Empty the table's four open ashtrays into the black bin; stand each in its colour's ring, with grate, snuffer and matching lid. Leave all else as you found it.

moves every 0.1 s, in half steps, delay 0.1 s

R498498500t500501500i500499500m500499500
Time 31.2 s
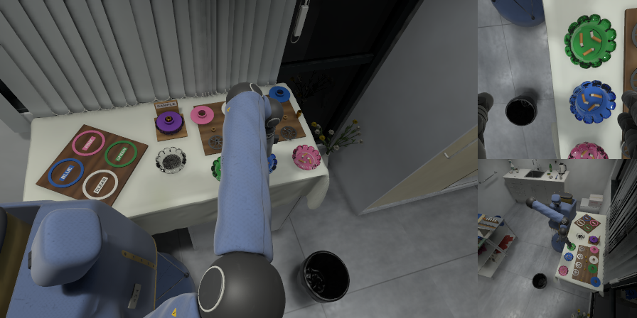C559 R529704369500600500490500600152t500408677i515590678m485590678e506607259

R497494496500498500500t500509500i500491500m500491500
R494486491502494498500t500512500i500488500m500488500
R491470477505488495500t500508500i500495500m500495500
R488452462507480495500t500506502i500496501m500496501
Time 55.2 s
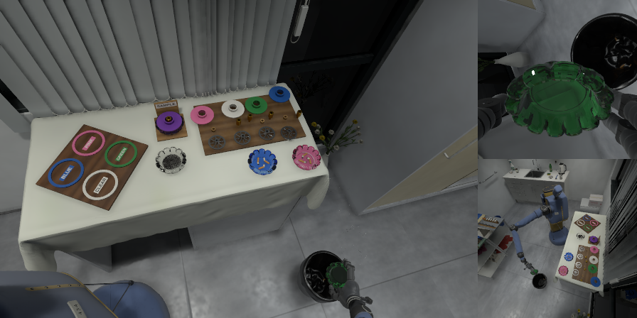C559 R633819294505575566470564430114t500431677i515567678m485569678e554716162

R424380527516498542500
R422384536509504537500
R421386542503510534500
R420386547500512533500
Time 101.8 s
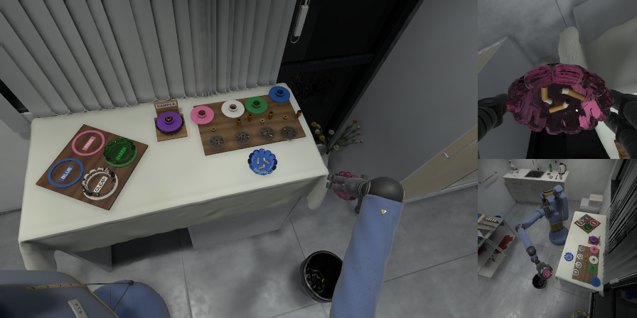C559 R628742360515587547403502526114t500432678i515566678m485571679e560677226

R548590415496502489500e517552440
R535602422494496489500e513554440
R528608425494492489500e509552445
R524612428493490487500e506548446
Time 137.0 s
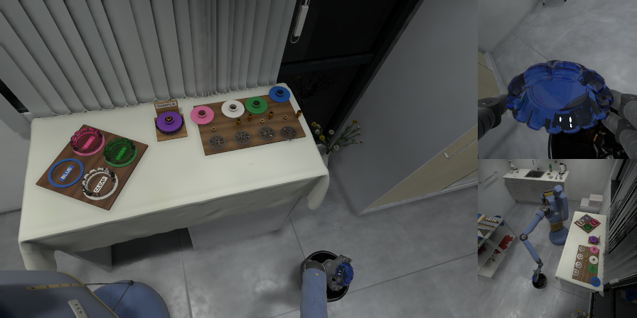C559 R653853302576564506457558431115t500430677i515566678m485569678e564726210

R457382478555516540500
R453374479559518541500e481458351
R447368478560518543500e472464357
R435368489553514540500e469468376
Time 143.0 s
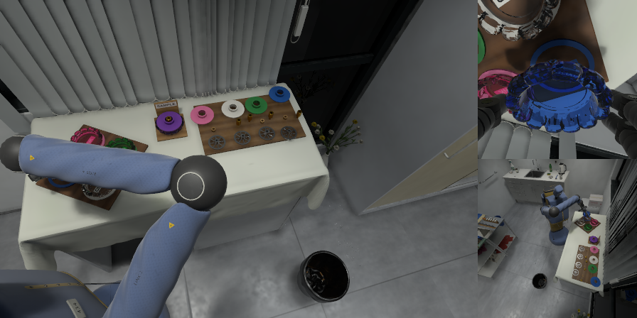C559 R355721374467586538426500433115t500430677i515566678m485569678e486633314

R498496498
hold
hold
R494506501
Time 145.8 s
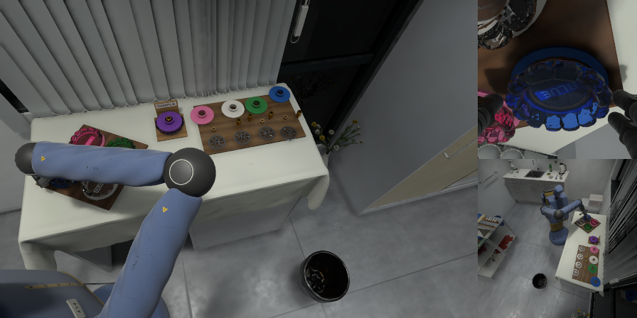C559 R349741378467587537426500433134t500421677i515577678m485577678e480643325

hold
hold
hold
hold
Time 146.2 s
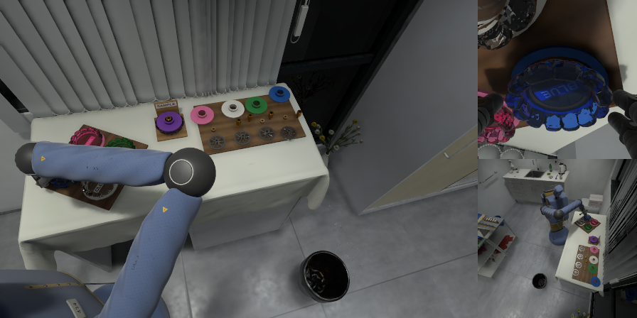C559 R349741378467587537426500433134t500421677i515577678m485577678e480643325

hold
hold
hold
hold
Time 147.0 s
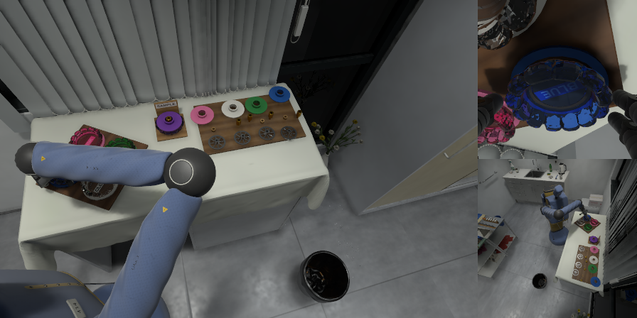C559 R349741378467587537426500433134t500421677i515577678m485577678e480643325

hold
hold
hold
hold
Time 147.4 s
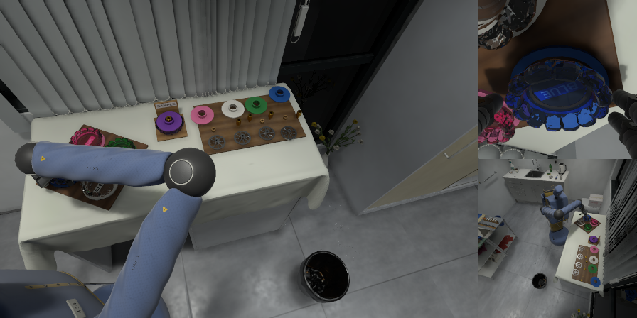C559 R349741378467587537426500433134t500421677i515577678m485577678e480643325

hold
hold
hold
hold
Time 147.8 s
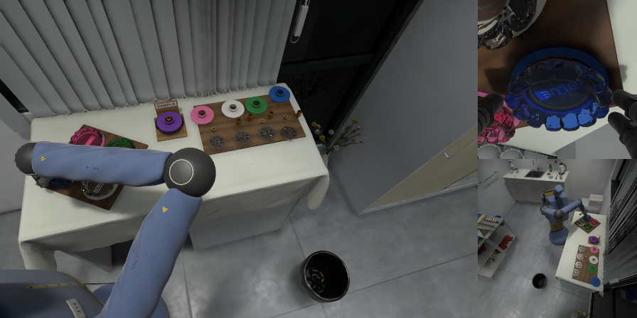C559 R349741378467587537426500433134t500421677i515577678m485577678e480643325

hold
R498494498
R498488498e504492499
R500480498e504484499
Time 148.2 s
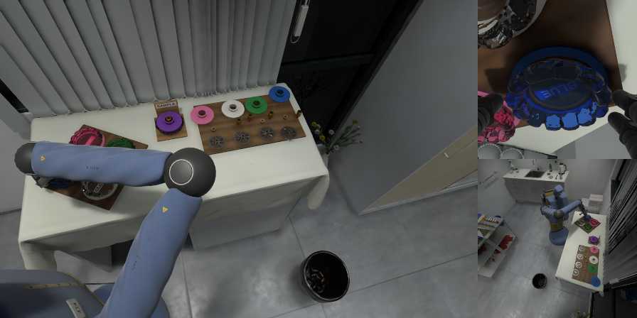C559 R349740378467587537426500433134t500421677i515577678m485577678e480642325

R498474500e504478501
R498470500e504474501
R498462498e504466501
R498456498e504460501
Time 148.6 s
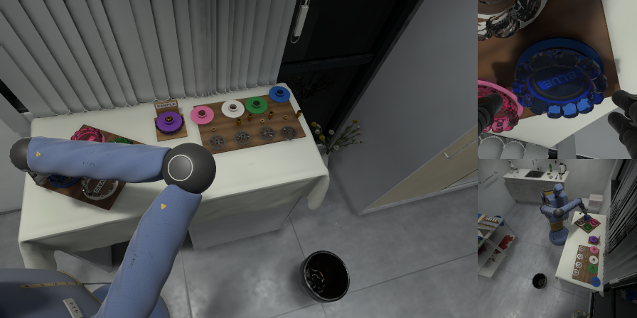C559 R349734378467587537426500433134t500421677i515577678m485577678e480636325

R498450498e504456499
R498446498e504456497
R498448498e504458497
R498456500e504462499
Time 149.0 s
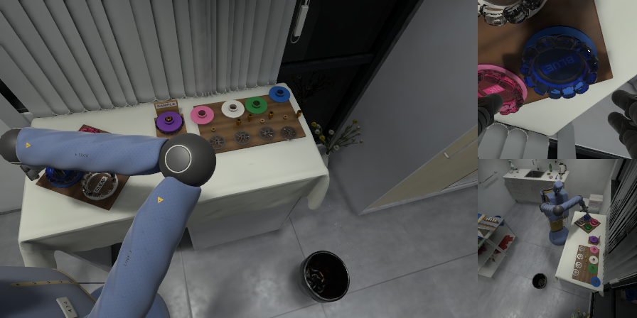C559 R349723378467587537426500433134t500421677i515577678m485577678e480626324

R498458500e504464501
R498458500e504462501
R498456498e504460501
R498456498e504460501
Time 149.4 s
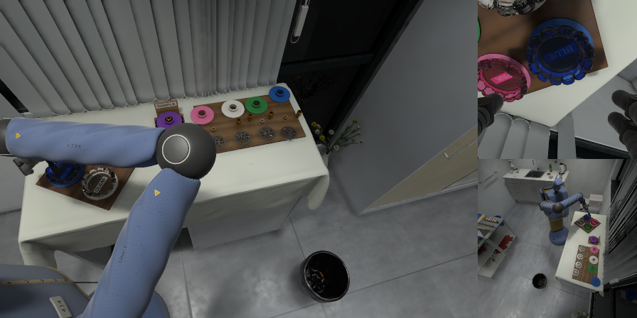C559 R349714378467587537426500433134t500421677i515577678m485577678e480617325

R498456498e504460501
R498454500e504460499
R498454500e504462499
R498458498e504464499
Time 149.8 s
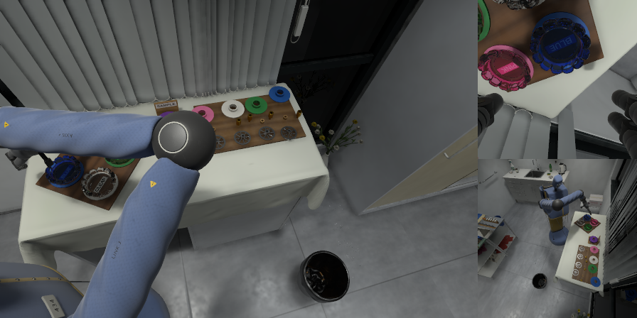C559 R349705378467587537426500433134t500421677i515577678m485577678e480608324

R498458498e504464501
R498460498e504462501
R496460499e502462502
R496458499e504464501
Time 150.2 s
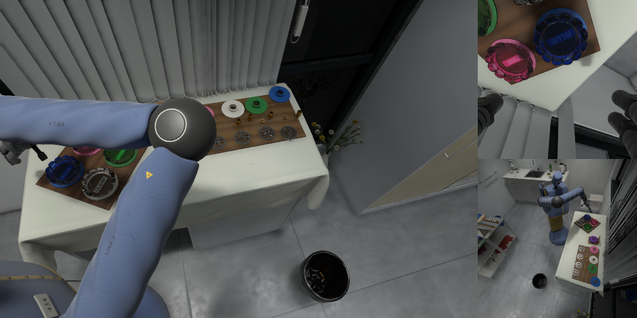C559 R349697378467587537426500433134t500421677i515577678m485577678e480599325

R498458498e504464501
R498458500e504462501
R498454500e504460499
R498454498e504462499
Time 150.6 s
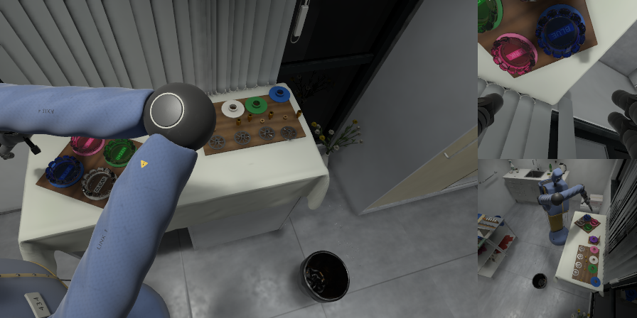C559 R349688378467587537426500433134t500421677i515577678m485577678e480591325

R498456498e504462499
R498460498e504464501
R498460498e504462501
R498456498e504462501
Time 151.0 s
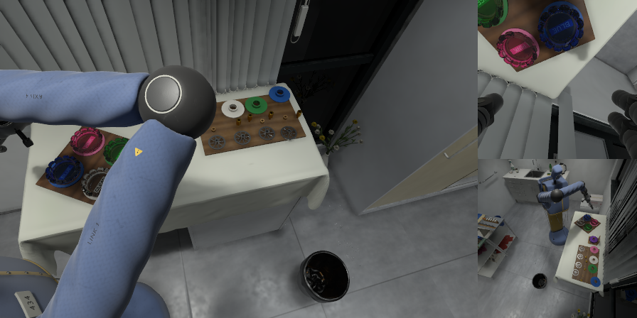C559 R349679378467587537426500433134t500421677i515577678m485577678e480582324

R496456499e504460501
R496456499e504460501
R498454498e504460501
R498454500e504460501
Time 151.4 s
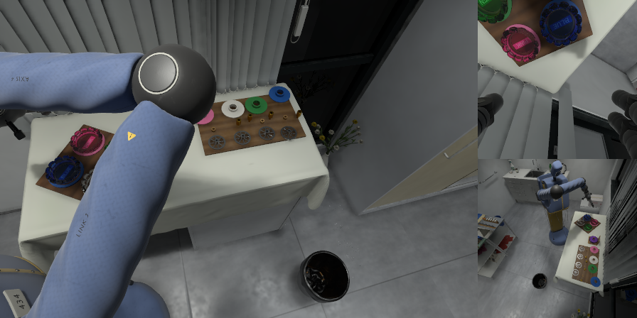C559 R349670378467587537426500433134t500421677i515577678m485577678e480572325

R498454498e504458499
R496454499e504460499
R496456499e504464501
R498458498e504464501
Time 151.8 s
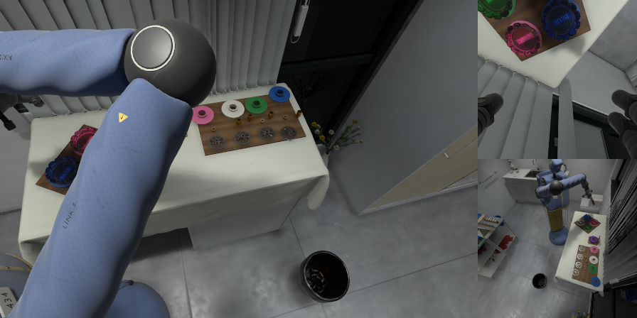C559 R349661378467587537426500433134t500421677i515577678m485577678e480563325

R498458498e504460501
R498454498e504458499
R496454499e504460499
R496458499e504464501
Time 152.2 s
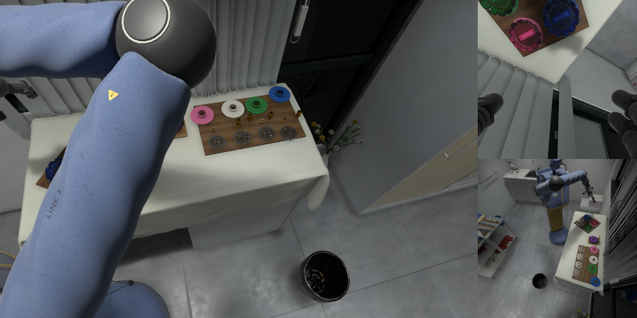C559 R349652378467587537426500433134t500421677i515577678m485577678e480554324

R498460500e504464501
R498462500e505466503
R498466498e505468503
R496474499e505474503
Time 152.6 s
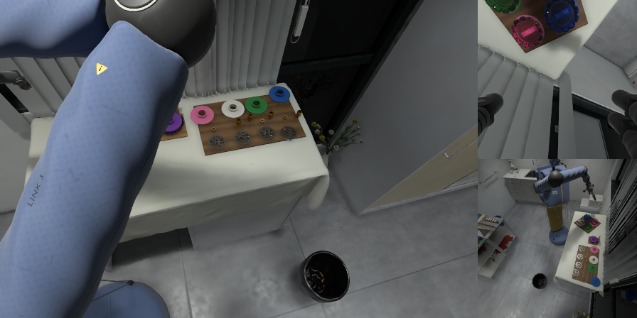C559 R349644378467587537426500433134t500421677i515577678m485577678e480546325

R496480499e504484501
R496488499e504494501
hold
R498496498
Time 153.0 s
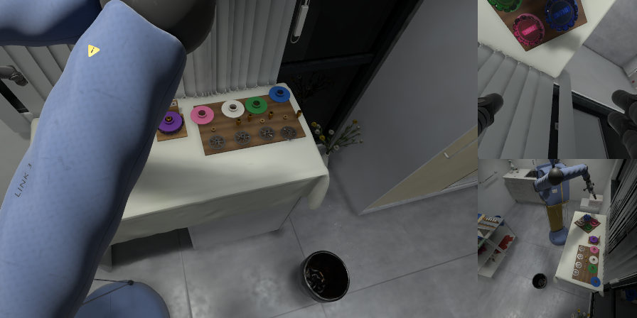C559 R349642378467587537426500433134t500421677i515577678m485577678e480543325

hold
hold
hold
R507502495t500504500i500498500m500499500
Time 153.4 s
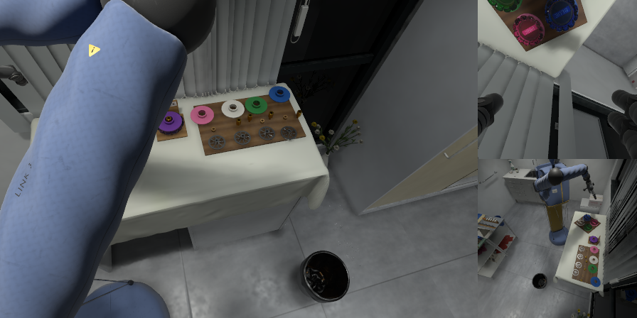C559 R349641378467587537426500433134t500421677i515577678m485577678e480543325

R522506489498504498500t500512500i500490500m500491500
R547512480496508499500t500514500i500488500m500489500
R569518470494510499500t500510500i500488500m500489500
R592528461491514498500t500505500i500488500m500489500e574510463
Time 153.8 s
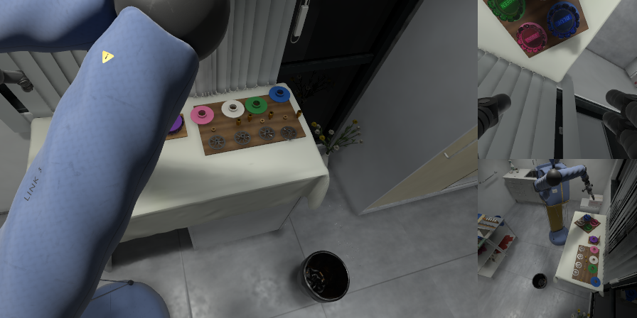C559 R358644374469588537423499437111t500433677i515566678m485567678e488545322

R609532456489518496500t500503500i500488500m500489500e580506451
R617534452489518496500t500504500i500488500m500489500e587514446
R619536452489518496500t500506500i500488500m500488500e592522441
R621536451489520496500t500508500i500488500m500488500e589522437
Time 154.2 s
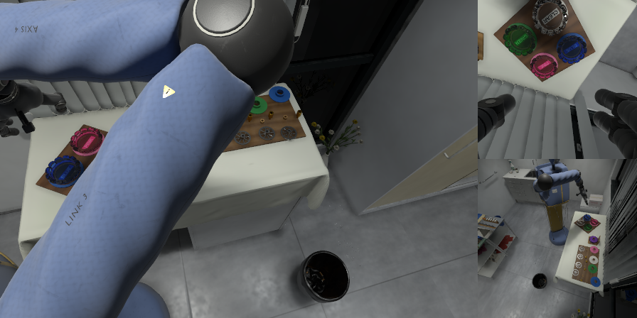C559 R383652364474591534415496447093t500438677i515553678m485555678e505547311

R619536452489520496500t500509500i500488500m500488500e585526434
R617536454489518494500t500509500i500488500m500488500e584524430
R617538454487518494500t500509500i500488500m500488500e581526425
R617534454487520496500t500511500i500488500m500488500e581526417
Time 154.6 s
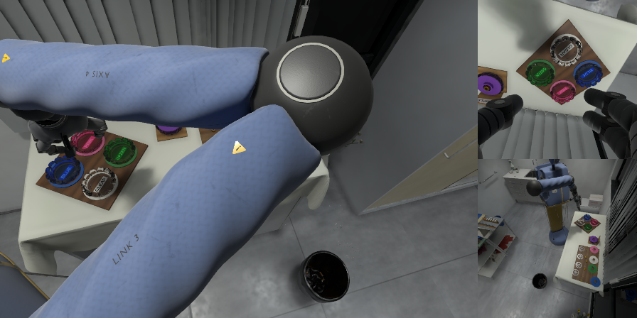C559 R409660354481593530409494460069t500448677i515539678m485541678e523552296

R619536454489520496500t500512500i500488500m500488500e579530413
R621536453489520494500t500512500i500488500m500487500e576532409
R619536452489518494500t500512500i500490500m500488500e571534406
R617536454489518494500t500512500i500495500m500494500e567536405
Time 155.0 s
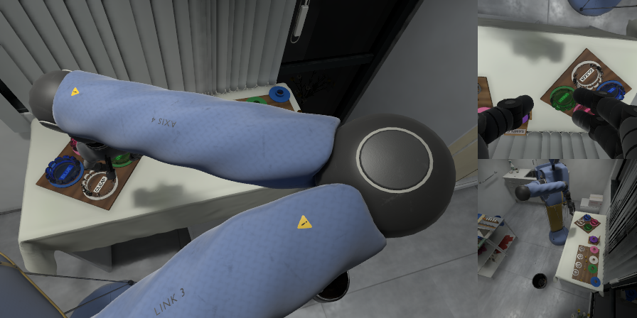C559 R435668344486596525404493473041t500462677i515525678m485526678e539559277

R619536454489520494500t500512500i500496500m500495500e562536402
R617536454489520496500t500502500i500499500m500498500e553536400
R619534454489520496500t500506498i500493498m500493498e550536394
R619534454489518494500t500504500i500499500m500499500e545538399
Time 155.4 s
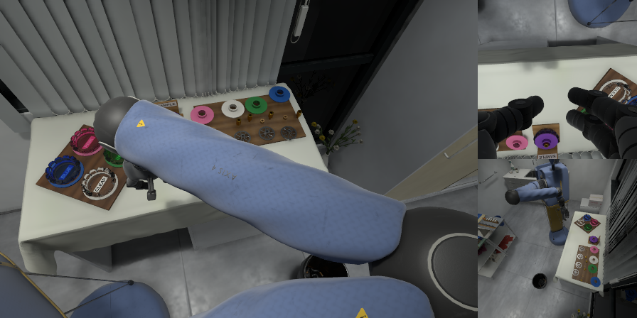C559 R461677334491598519401493488028t500471677i515521678m485521678e551566255

R619536454489518494500t500506499i500497499m500496499e539540400
R620536456489520494500t500511497i500493498m500493498e535540401
R620534456489520494500t500501500i500501500m500501500e528538405
R619534454489520494500t500500501i500503501m500504501e523536410
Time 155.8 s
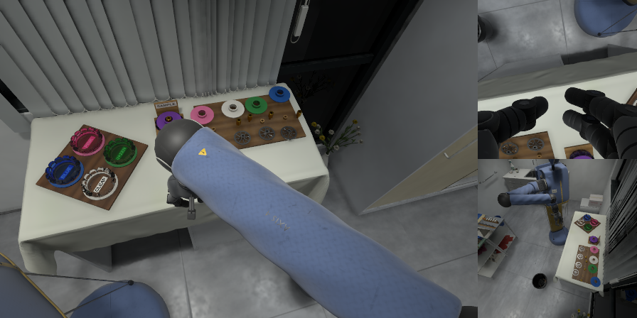C559 R486685324495599512400495502013t500480674i515516676m485516677e558574235

R619534454489518496500e516536415
R620534456489518496500e513532420
R618534456489518494500e509526431
R600530462491516494500e500500449
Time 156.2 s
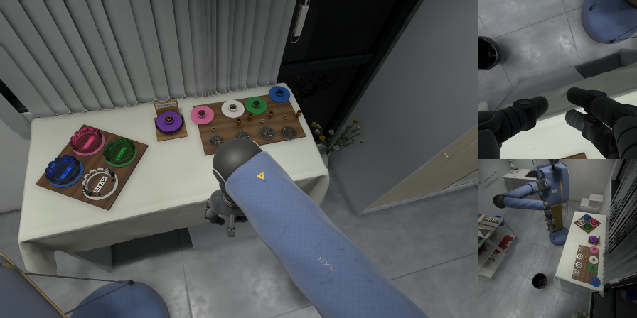C559 R512693313497600505401497515021t500477676i515521678m485521678e561581218

R582524469493514495500e498494460
R557512480495510495500
R535506489497506496500
R513502495
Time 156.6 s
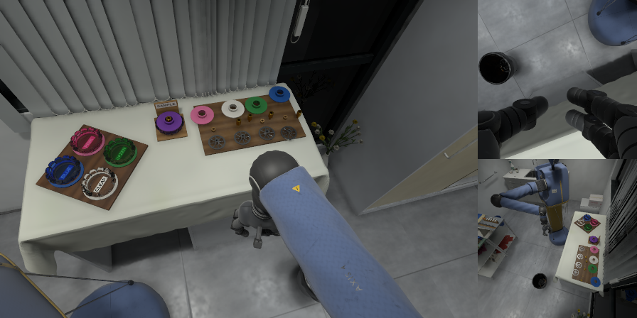C559 R525697308499600501403499523021t500477676i515521678m485521678e561580211

hold
R498496500500500498500
hold
hold
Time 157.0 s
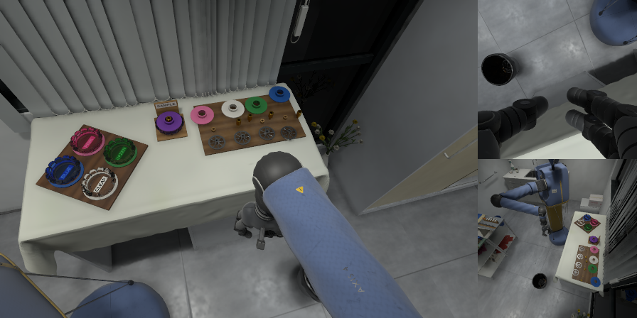C559 R526697308500600500403500523021t500477676i515521678m485522678e561580211

hold
hold
R494496501
hold
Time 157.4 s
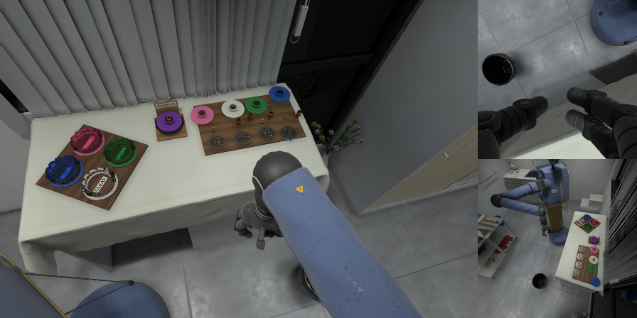C559 R526697308500600501403500523021t500477676i515521678m485522678e561580211

hold
hold
B501499502
B503495510
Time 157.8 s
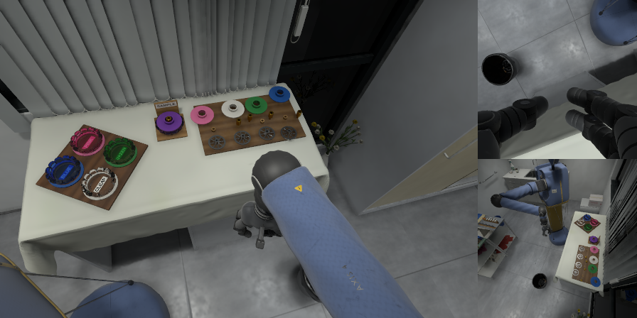C559 R526697308500600501403500523021t500477676i515521678m485522678e561580212

B506489521
B510482533
B514476544
B518470554
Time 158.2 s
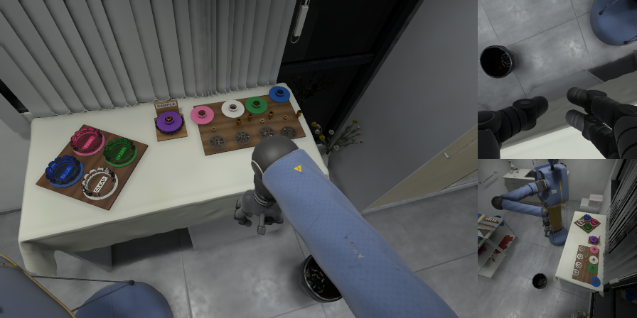C559 R527697322500600501401500514021t500477676i515521678m485522678e570581229

B521466562
R496496499 B523463569
B525460576
B526459579
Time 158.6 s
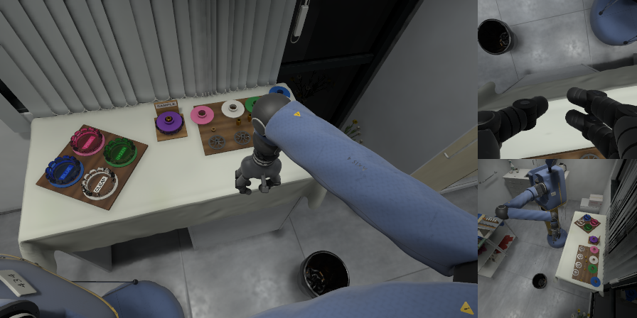C559 R525697351500600500400500494021t500477676i515521678m485522678e585580269

B528458580
B528457580
B527458579
B525461575
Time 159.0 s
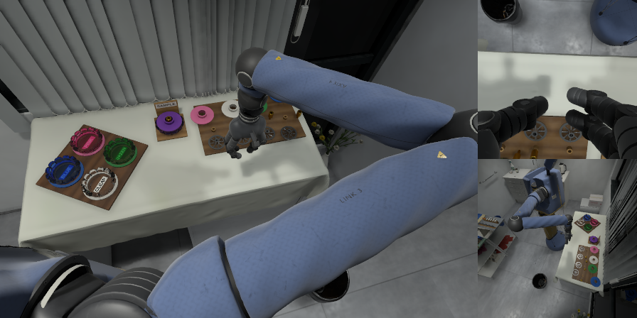C559 R515697385500600500404500471021t500477676i515521678m485522678e593580319

B523463570
B520467562
B517472553
B514477542
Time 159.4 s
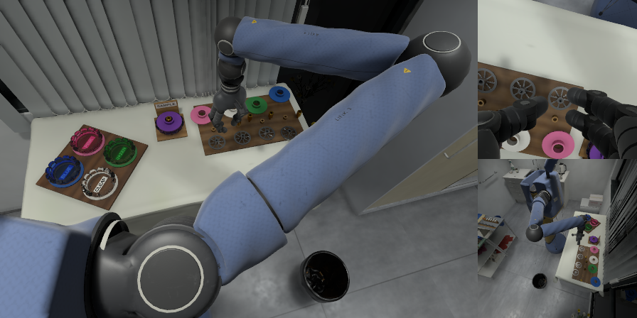C559 R501697409500600500411500454021t500477676i515521678m485522678e590580359

B510483531
B506490520
hold
hold
